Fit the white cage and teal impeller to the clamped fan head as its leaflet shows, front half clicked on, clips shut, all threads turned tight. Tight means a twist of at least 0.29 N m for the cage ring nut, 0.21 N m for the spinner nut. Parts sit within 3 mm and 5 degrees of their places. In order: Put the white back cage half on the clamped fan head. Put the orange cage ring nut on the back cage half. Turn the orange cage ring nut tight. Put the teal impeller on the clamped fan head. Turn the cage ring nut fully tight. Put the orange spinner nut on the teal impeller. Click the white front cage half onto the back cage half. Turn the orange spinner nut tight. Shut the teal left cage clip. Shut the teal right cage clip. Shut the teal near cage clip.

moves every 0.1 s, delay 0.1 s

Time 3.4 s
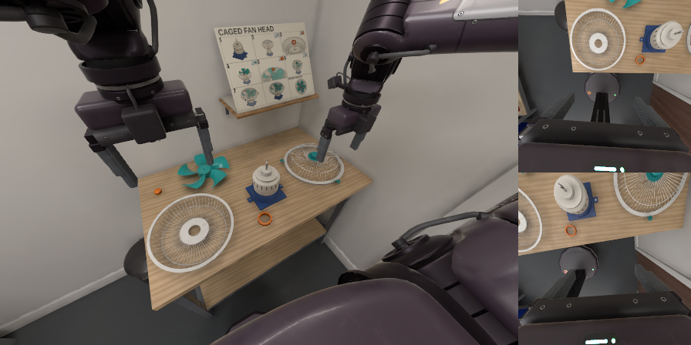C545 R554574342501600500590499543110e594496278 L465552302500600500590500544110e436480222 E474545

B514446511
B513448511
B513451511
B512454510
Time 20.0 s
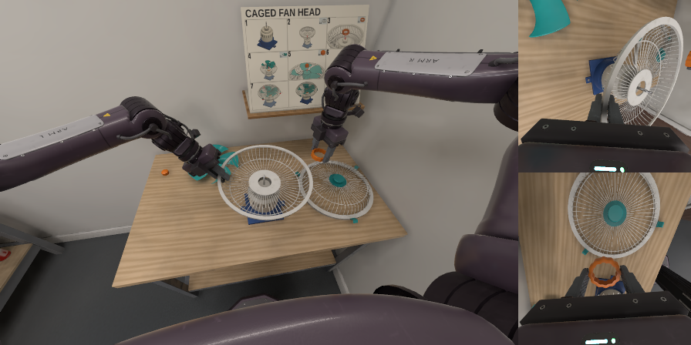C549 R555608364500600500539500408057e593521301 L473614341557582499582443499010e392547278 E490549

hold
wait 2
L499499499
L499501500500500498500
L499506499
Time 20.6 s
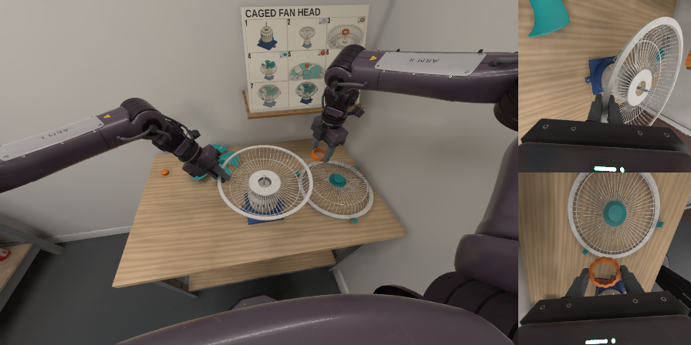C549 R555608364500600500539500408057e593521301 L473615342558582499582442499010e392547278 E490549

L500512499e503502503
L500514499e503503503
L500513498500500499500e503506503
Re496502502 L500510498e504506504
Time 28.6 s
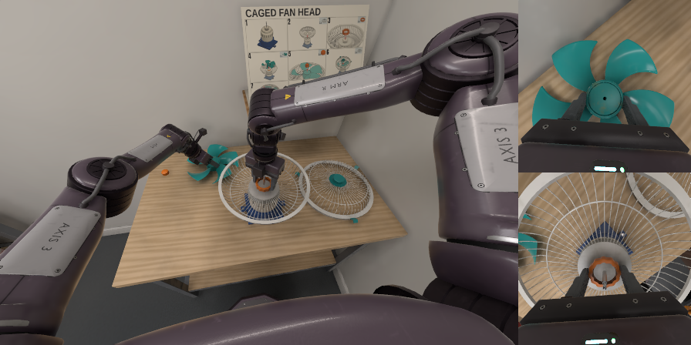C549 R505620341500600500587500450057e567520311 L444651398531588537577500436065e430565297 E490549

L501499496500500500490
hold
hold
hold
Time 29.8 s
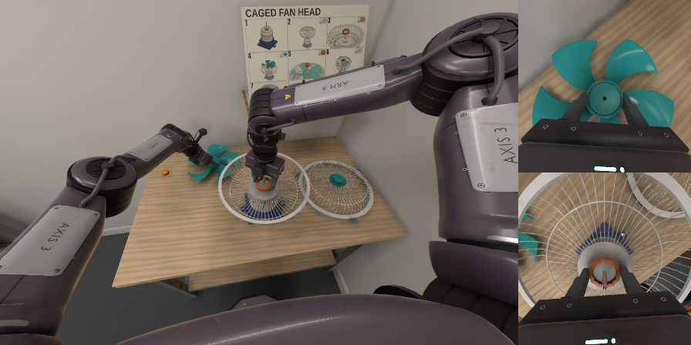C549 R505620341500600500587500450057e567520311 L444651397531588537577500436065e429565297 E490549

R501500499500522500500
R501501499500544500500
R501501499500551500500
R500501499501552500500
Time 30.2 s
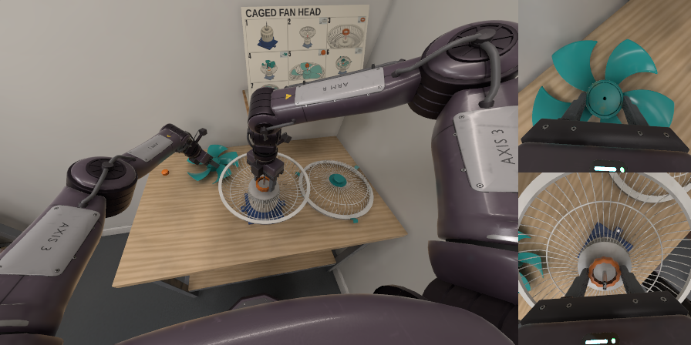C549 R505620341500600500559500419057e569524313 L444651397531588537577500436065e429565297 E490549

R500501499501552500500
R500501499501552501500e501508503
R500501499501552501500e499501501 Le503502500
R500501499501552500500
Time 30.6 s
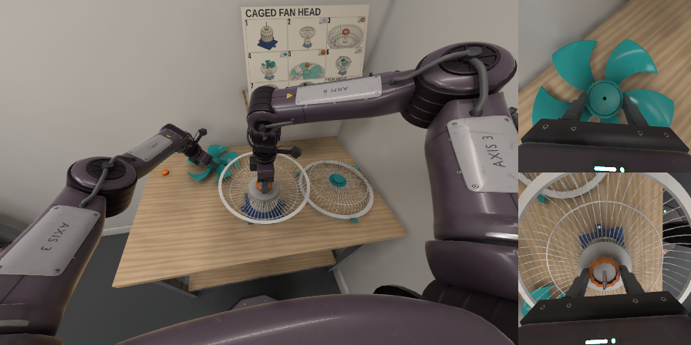C549 R505621341500600500483500401057e570527313 L444651397531588537577500436065e428564297 E490549

R500501499501552500500e496501501
R500501499501552500500
R500501499501552500500e497501501
R500501499501552500500e496498500
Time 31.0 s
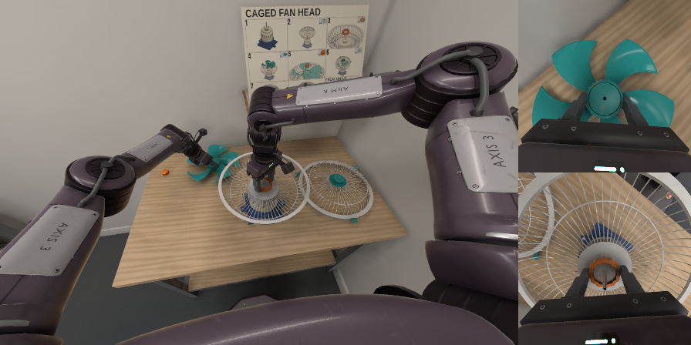C549 R505621341500600500418500443057e570527314 L444651397531588537577500436065e428564297 E490549

R500501499501552500500
R500501499501552499500e496500501
R500501499500551499500
R500501499500551500500e496499500
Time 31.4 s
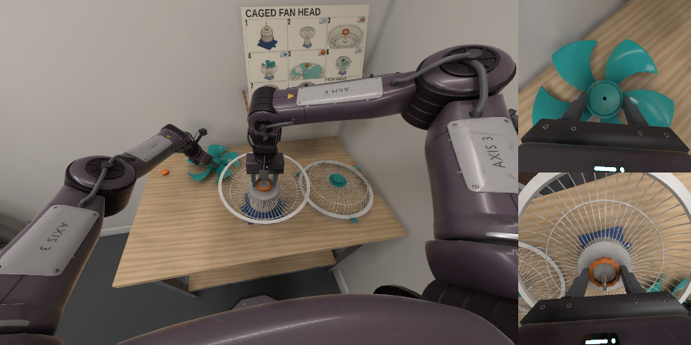C549 R505621341500600500402500518057e570528314 L444651397531588537577500436065e428564297 E490549

R500501499500552500500
R500501499500552499500e496500501
R500501499500552500500e496499501
R500501499500552500500e498501501
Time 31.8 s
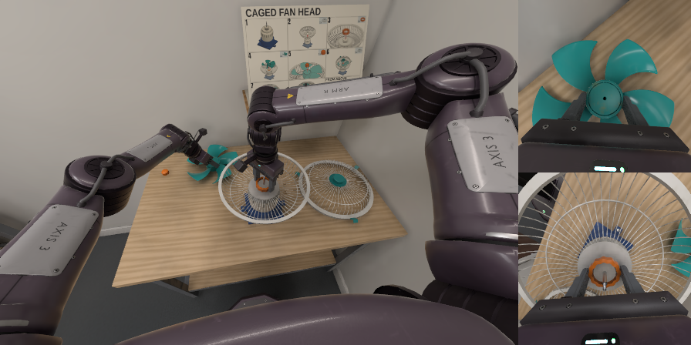C549 R505621341500600500443500582057e570527313 L444651397531588537577500436065e428564297 E490549

R500501499500552500500e496501501
R500501499500552500500
R500501499500552500500e497501501
R500501499500551500500
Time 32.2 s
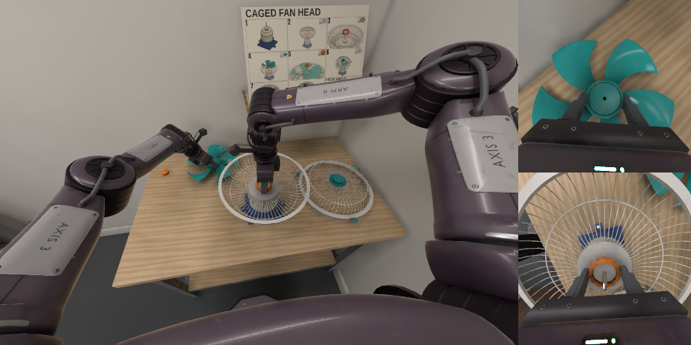C549 R505621341500600500519500598057e570527314 L444651397531588537577500436065e428564297 E490549

R500501499501551500500e498504502
R500501499501552500500e496498500
R500501499500552500500
R500501499500548500513
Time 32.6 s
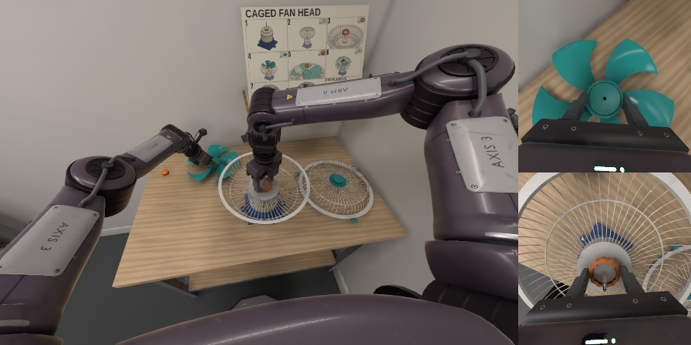C549 R505621341500600500583500556057e570528314 L444651397531588537577500436065e428564297 E490549

R500501499501532500500
R500501499501514500500
R500500499500504500500
hold
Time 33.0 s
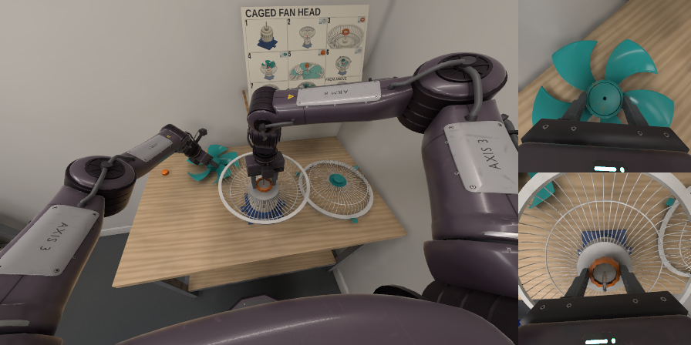C549 R505621341500600500598500519070e571530314 L444651397531588537577500436065e428564297 E490549

hold
hold
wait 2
R500500498500479500500e495493499
R500500498500457500500
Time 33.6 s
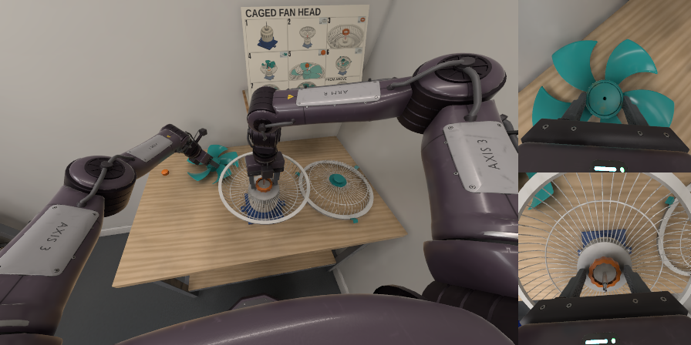C549 R505621341500600500597500523070e570529314 L444651397531588537577500436065e428564296 E490549

R500499499500449500500
R501499499500449500500e493489497
R501499499500449499500
R500499499500449500500
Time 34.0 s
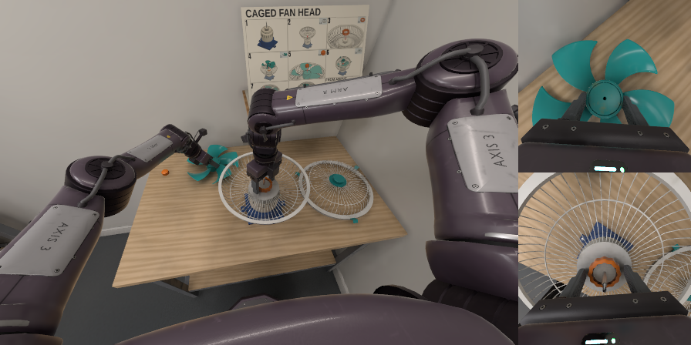C549 R505621341500600500554500584070e568524312 L444651397531588537577500436065e428564296 E490549

R500499499500450500500
R501499499500449500500e492490497
R501499498500449500500
R500499498500450500500e490488496
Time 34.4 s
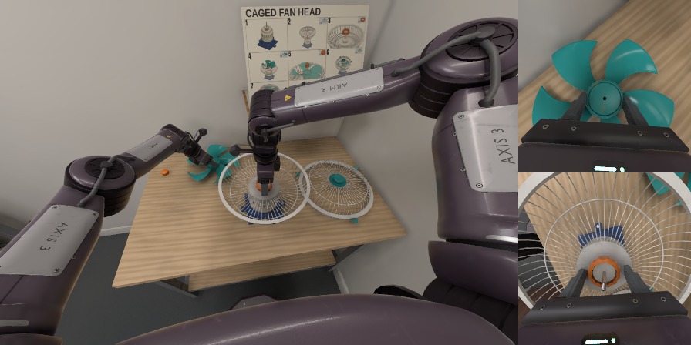C549 R505621341500600500479500598070e567519311 L444651397531588537577500436065e428564296 E490549

R500500499500449500500e492493498
R500499499500449500500e495499500
R501499499500449500500e498502501
R501499499500449500500
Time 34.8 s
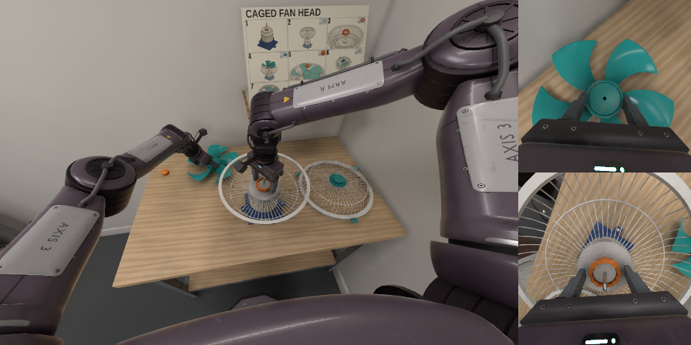C549 R505621341500600500417500555070e565517310 L444651397531588537577500436065e428564297 E490549

R500499499500449500500e497502501
R500499499500449500500
R501500499500450500500e500505503
R501499499500449500500
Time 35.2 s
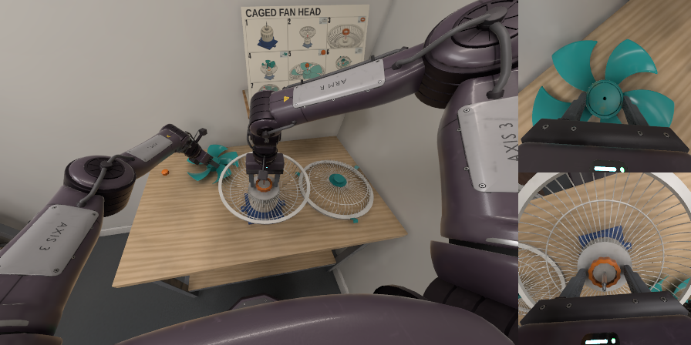C549 R505621341500600500402500480070e565517310 L444651397531588537577500436065e428564296 E490549

R501500499500449500500e499503502
R500499499500449500500
R500499499500449500500e498502501
R500499499500449500500
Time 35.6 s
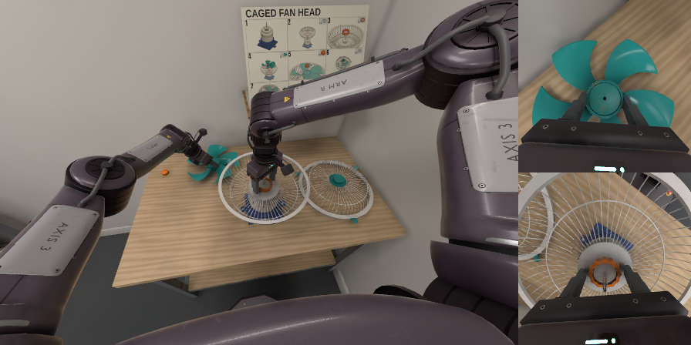C549 R505621341500600500444500417070e565516310 L444651397531588537577500436065e428564296 E490549

R501500498500449500500e499503502
R501499498500452500460
R501499499500469500460
R500499499500486500460
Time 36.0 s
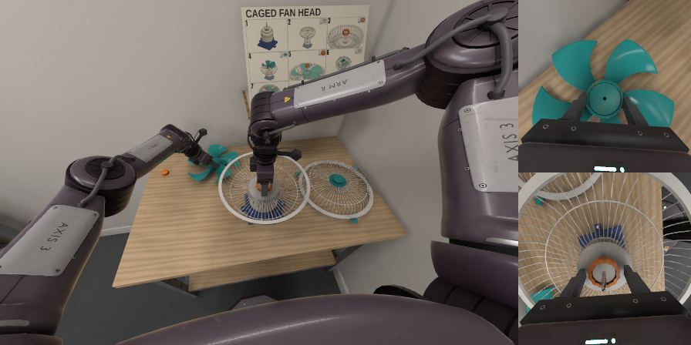C549 R506621341500600500513500401070e565515309 L444651397531588537577500436065e428564296 E490549

hold
R500500499500499500460
R500500498500500500490
R500500498500500500490
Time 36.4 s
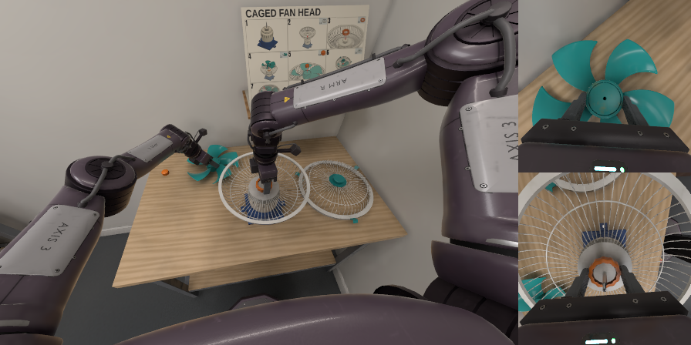C549 R505621341500600500520500402057e565515309 L444651397531588537577500436065e428564296 E490549

R500500498500500500490
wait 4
R500500498500522500500
R500500498500543500500
R500500498500550500500
R500500498500551500500
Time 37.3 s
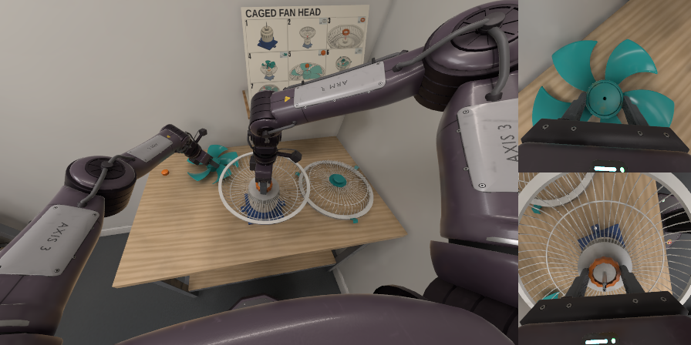C549 R505621341500600500470500405057e567519311 L444651397531588536577500436065e428564296 E490549

R500500498500551500500
R500500498500551500500
R500500498500551500500e502512504
R500500498500551500500
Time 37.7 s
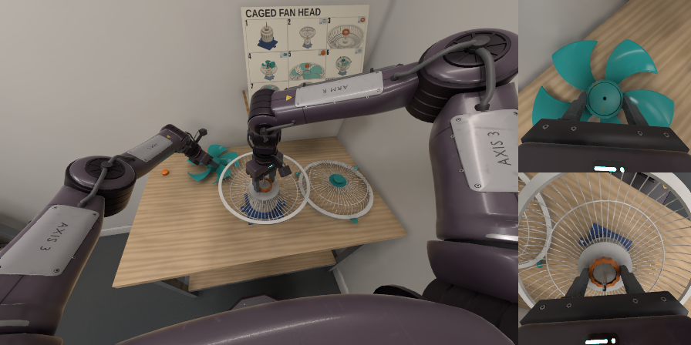C549 R505621341500600500412500453057e569524312 L444651397531588537577500436065e428564296 E490549

R500500498501550500500
R500500498501550500500e501508503
R500500498500551500500e497501501
R500500498500551500500
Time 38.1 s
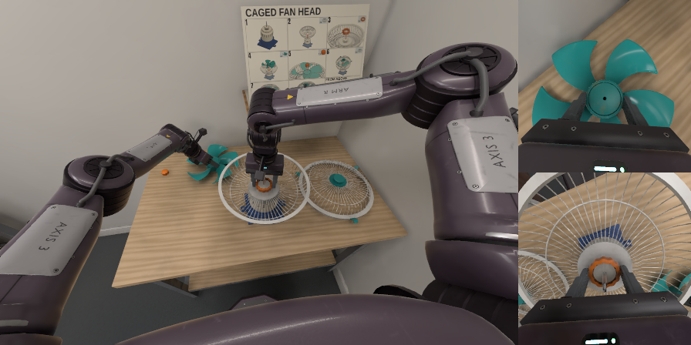C549 R505621341500600500404500528057e570527313 L444651397531588537577500436065e428564296 E490549

R501500498500551500500e497500501
R501500498500551500500
R501500498500550500500e499502501
R501500498500550500500e497499500
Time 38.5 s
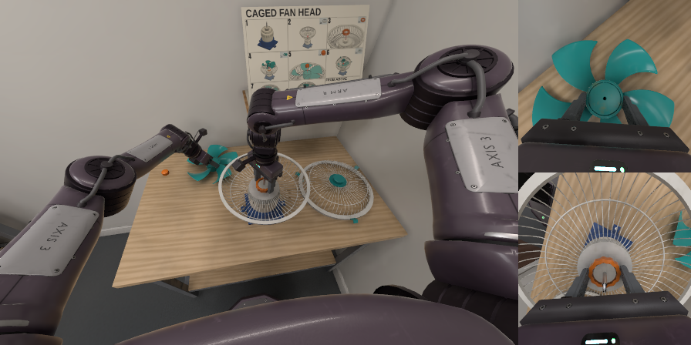C549 R505621341500600500451500587057e570528313 L444651397531588536577500436065e428564296 E490549

R501500498501550500500
R501500498501551500500e497501501
R501500498501551500500e497498500
R501500498501550500500e498499500
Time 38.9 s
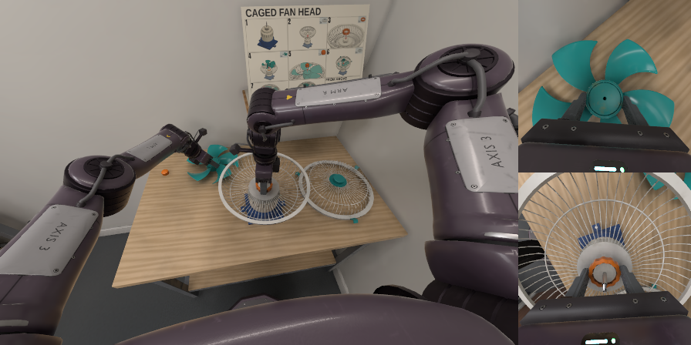C549 R505621341500600500526500597057e570527313 L444651397531588537577500436065e428564296 E490549

R501500498501550500500e498501501
R501500497501550500500
R501500497500551500500e500509503
R501500497500548500513e496501501
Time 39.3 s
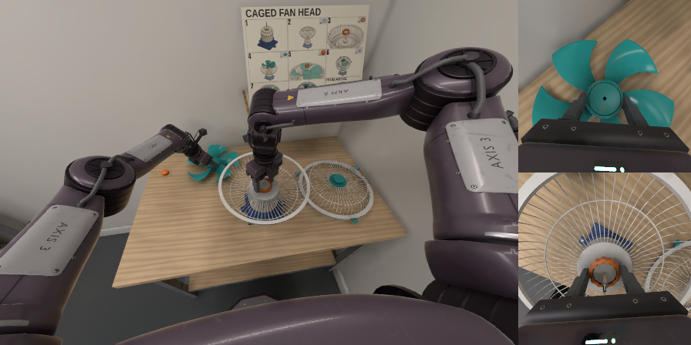C549 R505622341500600500586500551057e571529314 L444651397531588536577500436065e428564296 E490549

R500500497500531500500
R500500497500514500500
hold
hold
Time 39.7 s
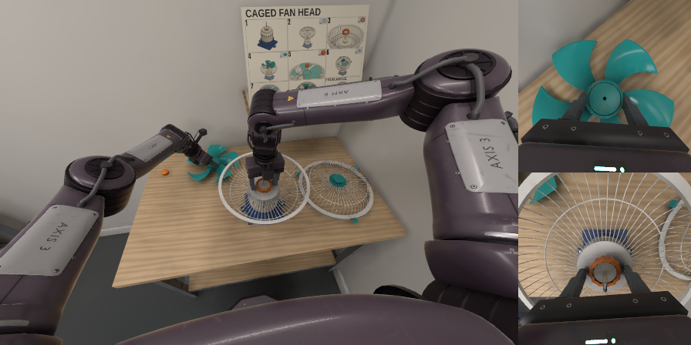C549 R505622340500600500597500523070e571529314 L444651397531588537577500436065e428564296 E490549

hold
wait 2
R501499499500478499500e494493499
R501499499500456499500
R500499499500449500500
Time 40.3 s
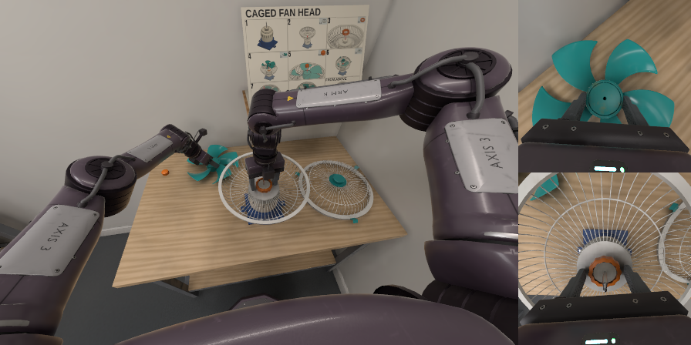C549 R505622341500600500589499545070e569526313 L444651397531588537577500436065e428564296 E490549

R500499499500449500500e493489497
R500499499500449500500
R500499499500449500500
R501500499500449500500e491489496
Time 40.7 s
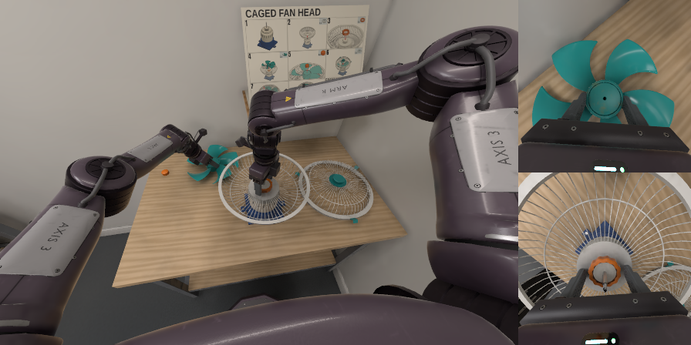C549 R505622341500600500531500595070e568522312 L444651397531588537577500436065e428564297 E490549

R500499499500449500500
R500499499500449500500
R500499499500449500500e495498500
R501499499500449500500
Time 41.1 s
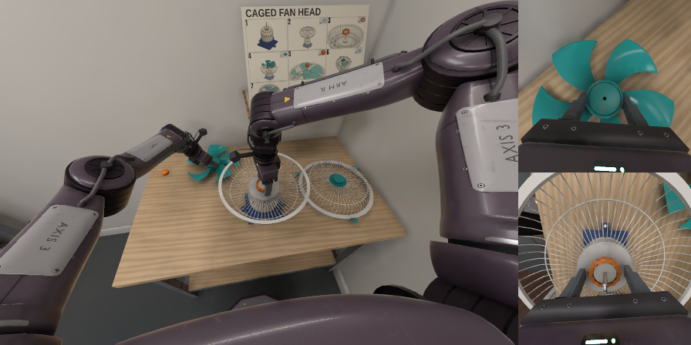C549 R505622341500600500455500589070e566517310 L444651397531588537577500436065e428564297 E490549

R501500500500449500500e497502501
R500499499500449500500
R500499499500449500500e497503502
R501499499500448500500e499505503
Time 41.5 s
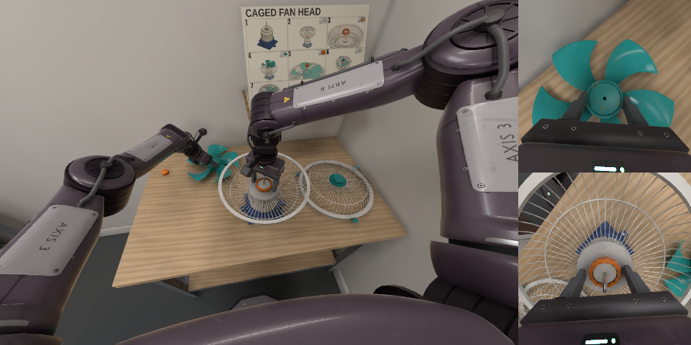C549 R505621341500600500405500531070e565517310 L444651397531588537577500436065e428564296 E490549

R501500499500449500500e498503502
R500500499500449500500e497502502
R500499499500449500500e497501501
R500499499500449500500e497502501
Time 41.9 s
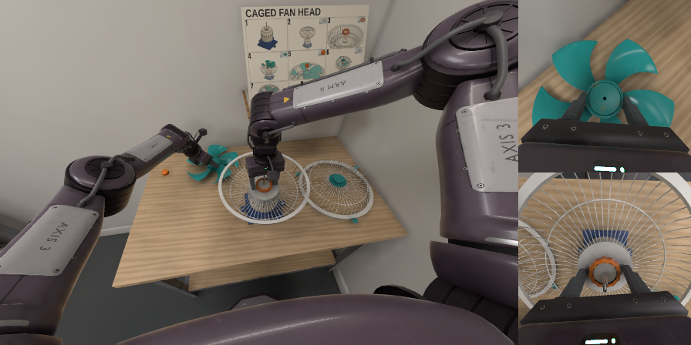C549 R505622341500600500411500455070e565517310 L444651397531588537577500436065e428564296 E490549

R500499499500449500500
R501500499500449500500e497501501
R501499499500448500500e498503502
R500499499499448500500e499505503
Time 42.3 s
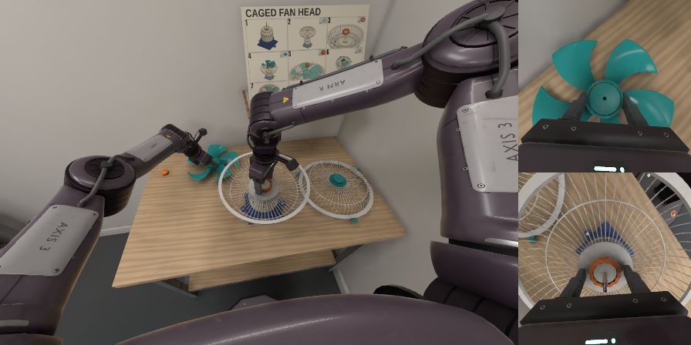C549 R505622341500600500469500405070e565517310 L444651397531588537577500436065e428564297 E490549

R501499499500452500460
R501500499500469500460
R500499499500487500460
R499499499500496500500
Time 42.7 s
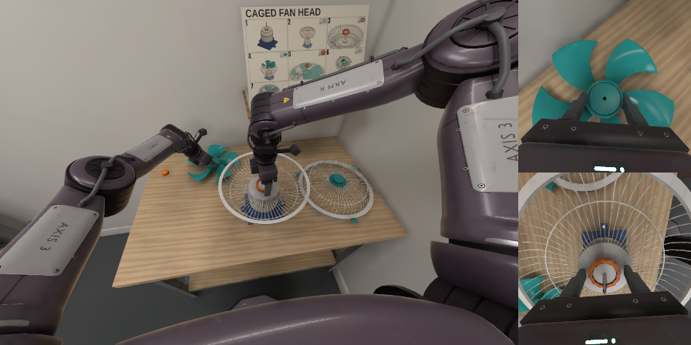C549 R506622341501600500526500403062e564516309 L444651397531588537577500436065e428564297 E490549

R500499499500499500460
R500499499500500500490
R500499499500500500490
R500499499500500500490
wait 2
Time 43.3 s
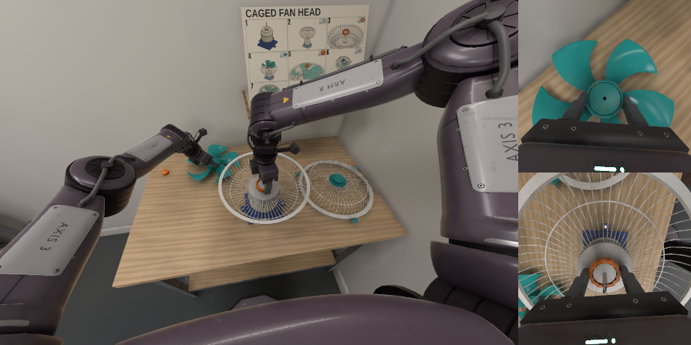C549 R505622341501600500528500404057e564516309 L444651397531588537577500436065e428564297 E490549

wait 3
R500499499500522500500
R500500499500543500500
R500500499500551500500
R500500499501552500500
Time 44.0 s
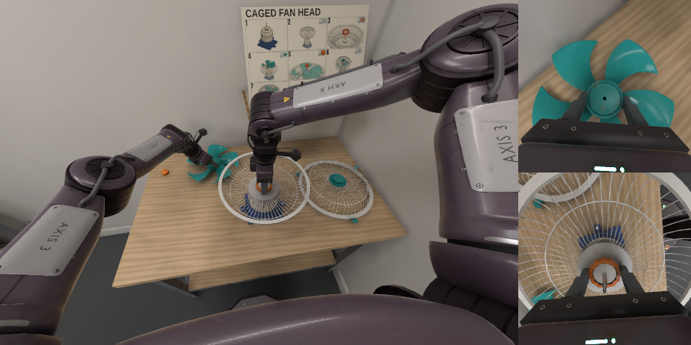C549 R505622341501600500476500403057e566520311 L444651397531588537577500436065e428564297 E490549

R500500499501552500500
R500500499501552500500
R500500499501551500500
R500500499501551500500e499511504
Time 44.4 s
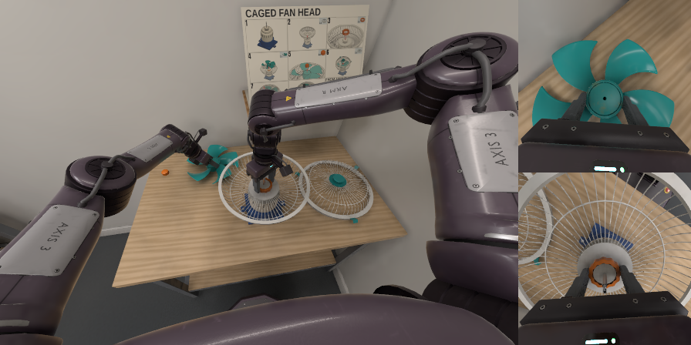C549 R505622341500600499414500448057e569526313 L444651397531588537577500436065e428564297 E490549

R500500499501551500500
R500500500501552499500e497502501
R500500500501552499500
R500500499501551499500e497503502
